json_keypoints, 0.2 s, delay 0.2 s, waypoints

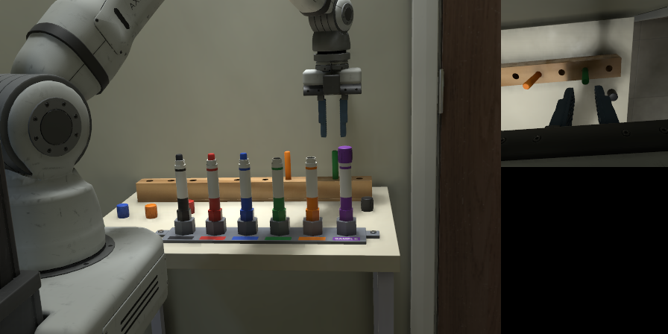R 613 -333 141, -1 0 -100, -1 -100 0, 27. Base. Camera -590 -374 353, 96 17 -23, 16 -99 -5
{"arm": {"points": [614.3, -333.7, 261.3, 613.2, -310.0, 141.4, 613.0, -356.8, 141.3]}, "base": [0.0, 0.0, 0.000]}

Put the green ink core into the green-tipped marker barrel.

{"arm": {"points": [616.5, -335.6, 256.4, 616.2, -312.3, 136.4, 616.3, -359.1, 136.4]}}
